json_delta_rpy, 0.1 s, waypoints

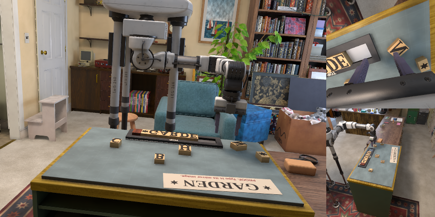R 568 378 829, 0 0 -100, 12 99 0, 61. Base. Camera 1524 185 1137, -97 -5 -25, -7 99 8

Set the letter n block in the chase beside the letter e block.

{"arm": {"position": {"x": 6.2, "y": 44.7, "z": -7.0}, "rotation": {"roll": 0.1, "pitch": -0.2, "yaw": 31.7}}, "base": {"forward": -0.1, "left": 0.2, "turn_left": 0.0}}
